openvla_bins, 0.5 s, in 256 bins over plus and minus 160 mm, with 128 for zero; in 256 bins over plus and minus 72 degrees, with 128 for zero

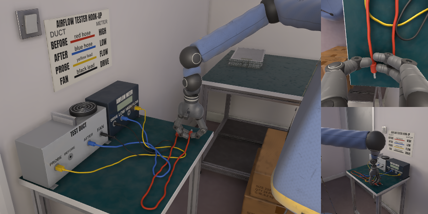R 125 130 1312, -1 88 47, -92 -19 34, 5, tips 0 -18 158, 15 5 160, -15 15 159. Camera 685, 1 -91 -42

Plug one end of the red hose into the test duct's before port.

92 83 76 129 104 117 0 128 132 127 128 125 127 128 124 127
